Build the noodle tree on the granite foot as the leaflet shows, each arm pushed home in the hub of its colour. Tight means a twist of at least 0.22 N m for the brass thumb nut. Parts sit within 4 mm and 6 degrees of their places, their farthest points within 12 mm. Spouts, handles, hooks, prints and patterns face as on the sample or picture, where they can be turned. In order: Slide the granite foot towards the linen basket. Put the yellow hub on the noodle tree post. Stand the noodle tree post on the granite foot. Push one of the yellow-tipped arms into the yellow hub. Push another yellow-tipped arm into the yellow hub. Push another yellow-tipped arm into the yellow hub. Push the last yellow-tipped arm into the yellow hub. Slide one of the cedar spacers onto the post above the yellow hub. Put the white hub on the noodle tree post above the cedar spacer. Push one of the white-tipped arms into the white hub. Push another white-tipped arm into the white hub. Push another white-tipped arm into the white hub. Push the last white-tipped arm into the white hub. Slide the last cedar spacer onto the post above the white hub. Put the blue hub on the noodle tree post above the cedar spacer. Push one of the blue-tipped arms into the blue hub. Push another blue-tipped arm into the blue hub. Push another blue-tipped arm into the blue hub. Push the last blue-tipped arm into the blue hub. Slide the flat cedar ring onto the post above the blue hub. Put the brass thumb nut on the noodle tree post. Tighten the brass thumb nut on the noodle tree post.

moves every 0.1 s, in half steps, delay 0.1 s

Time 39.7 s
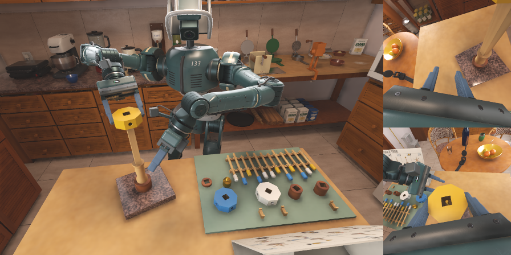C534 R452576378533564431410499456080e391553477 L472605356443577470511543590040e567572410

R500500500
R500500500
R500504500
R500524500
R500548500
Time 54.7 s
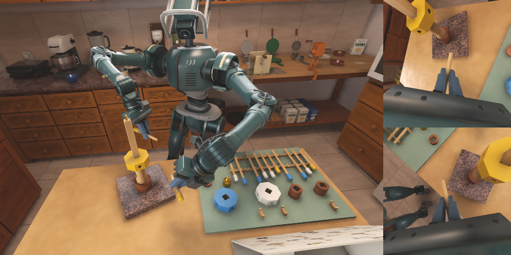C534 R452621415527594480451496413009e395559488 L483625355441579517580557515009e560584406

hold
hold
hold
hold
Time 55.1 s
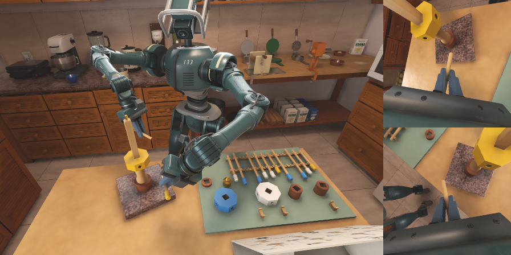C534 R448621418526594479448496415009e393559492 L477625356441578519581558513009e555584405

hold
hold
hold
R494500489499512499500 L490496499502496504500
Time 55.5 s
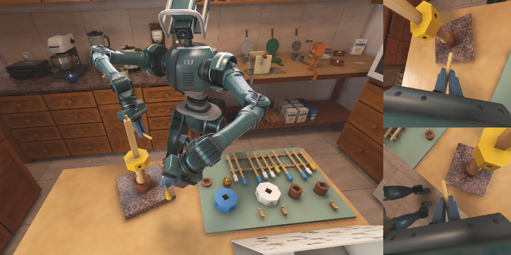C534 R448621418526594479448496415009e394559492 L477625356441578519581558513009e555584405

R485500478496524496500 L479492500503492508500
R477498469494538492500 L465488501508488512500
R472498462492546491500 L455486500509486516500
R471498458491550489500 L452486500511484518500
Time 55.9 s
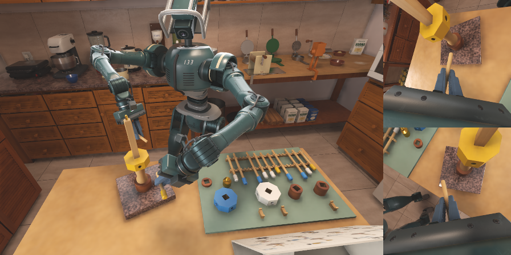C534 R444620412525592469429496430009e393558492 L471623356433572518574563522009e554586405

R471498458489548488500 L456486498509484516500
R477498466492538488500 L466488499506488514500
R483498477495526490500 L476492500505494510500
R491500486497514495500 L486496501503496505500
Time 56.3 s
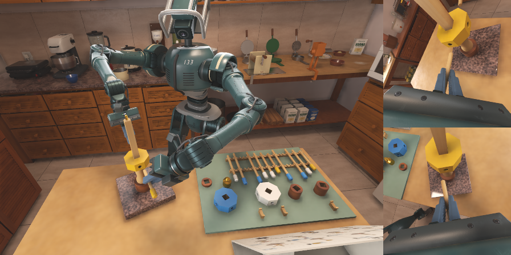C534 R439620405522588458413499452009e393558493 L464621356425565515566569531009e553587405

hold
hold
hold
R506502490501500501500 L496504510501502501500
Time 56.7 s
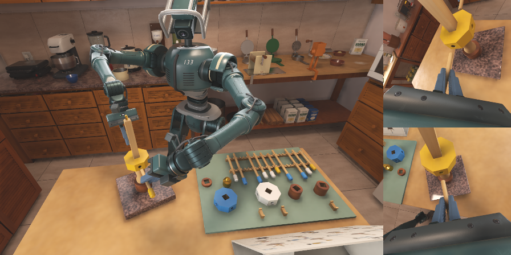C534 R438620404522587457411500455009e393558493 L462620356424564515564569532009e552588405

R510502480503502503500 L490506520
R513502477 L489506522
R512500481 L490502518
R509502484 L491500516
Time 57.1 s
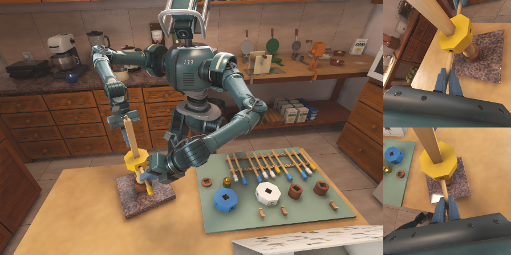C534 R440620400520588458410500456009e396559490 L460621359424563516564570532009e553589405

R506500484 L494500513
L498500509
R505500494499500499500 L495502509503502500500
hold
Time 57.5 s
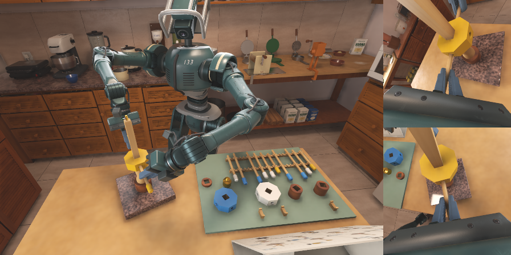C534 R441621398520589458410500456009e398559488 L460621361424563515564570533009e555589406

hold
R508500488 L492500515
R510500482497498497500 L489500522
R513500479 L483500528
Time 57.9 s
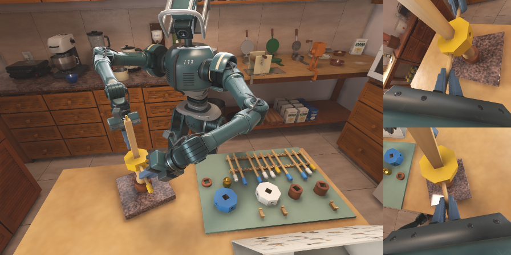C534 R441621397520589458410500456009e398560487 L460621361424563515564569533009e555589406

R513500482496498499500 L482500529
R513500482496498499500 L482500529500504500500
R512500481 L485500529
hold
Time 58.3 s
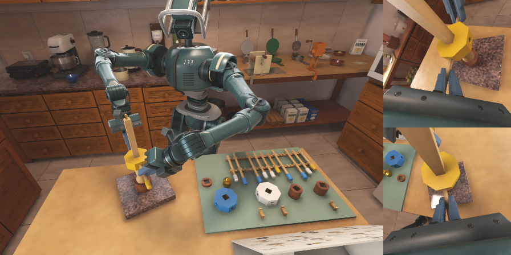C534 R443621395521588458411500455009e400561485 L458621365424564514564569532009e557588406

hold
R508500491496500499500 L491502513
hold
hold
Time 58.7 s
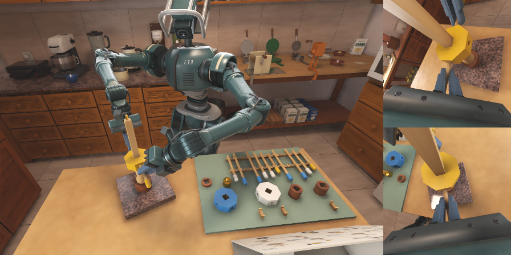C534 R443621394521588457411499455009e400561485 L458621365424564514564569532009e557588406

R503498497 L495502506
R500498503499500499500 L500502500501502501500
L501502499
R500500503500500500512 L503500497499500499512
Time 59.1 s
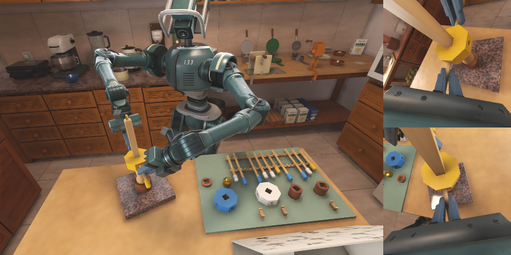C534 R443621395521588457411499455009e400561485 L458621365424563515564570533009e556589406

hold
R499500501
hold
hold
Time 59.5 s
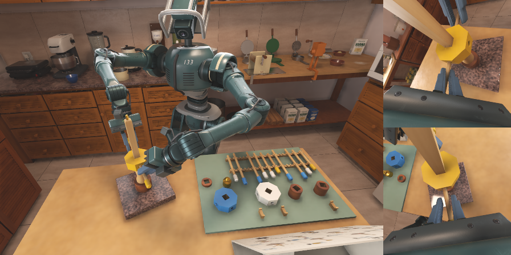C534 R443621395521588457411499455021e400561485 L458621365424564515564569532009e556589406

R500500500
hold
hold
R499496501 L501498501
R495478509 L515486498
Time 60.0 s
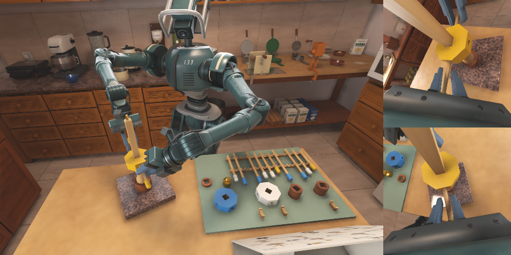C534 R443621395521588457411499455021e400561485 L458621365424564515565569532021e556589406

R491458522501498501500 L534472495
R491446537502488504500e483462528 L554462500497504495500
R499450550503476508500e482468529 L564462509492508488500
R509478551505460510500e483492519 L557486526484518475500
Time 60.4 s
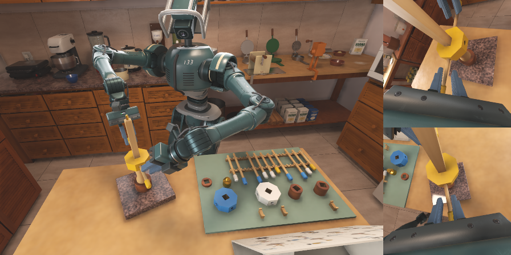C534 R441612401522588459413498450021e396555491 L466615365426566515567568530021e563585407

R520510547506448511500e489512506 L542516543481528464500
R525528544506440511500 L530530551482534460500
R527528542503440508500 L527532554482536460500e488478495
R528526544503440505500e496514499 L529530555485538463500e486476495
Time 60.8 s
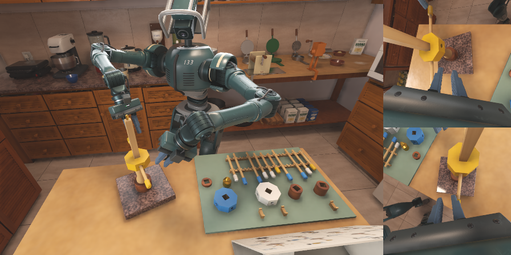C534 R445613409527592470434494425021e394557492 L474617372445582517583554510021e564581407

R525526544502444504500e494522498 L528526549489536464500
R521522537500452503500e493530496 L524522540494530471500
R514516526500466500500e494522498 L516514527496522480500
R508508512500482500500e500508497 L508508515498512490500
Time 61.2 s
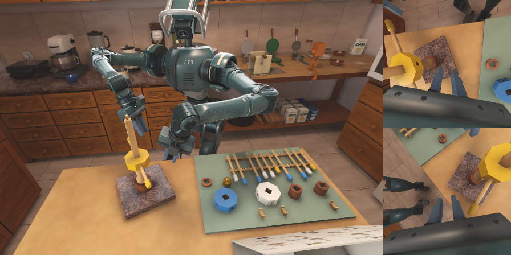C534 R450618418533593483469494405021e393562491 L480622382472594520594532484021e561577406

Re501502499 L503502505
L501500501501500499500
R500500500
hold
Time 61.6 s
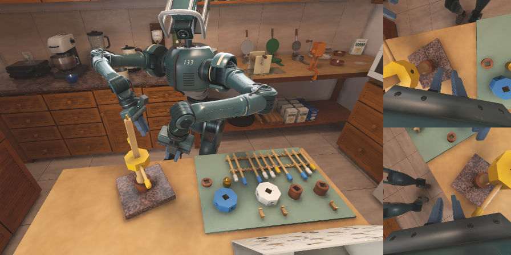C534 R451619420534593486477494403021e393563491 L481623384477595521594527479021e560577406

hold
B500502505
B500505515
B500508526
